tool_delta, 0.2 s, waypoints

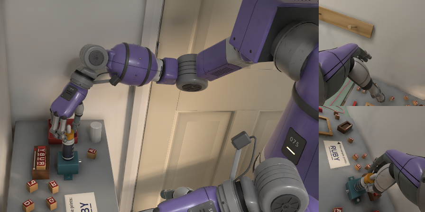R -147 751 899, -1 100 0, -56 0 -83, 27, tips 15 26 125, 24 69 125, 7 67 125, -10 40 66. L 47 529 458, -56 65 51, 70 5 72, 96, tips 15 12 123, 21 -106 124, 4 -106 125, -13 -107 122. Base. Camera 884, 8 57 82, 99 -14 0

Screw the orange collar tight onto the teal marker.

R500500500500500516496t500499500i500497501m500495500r500500500 L500500500 B500500500
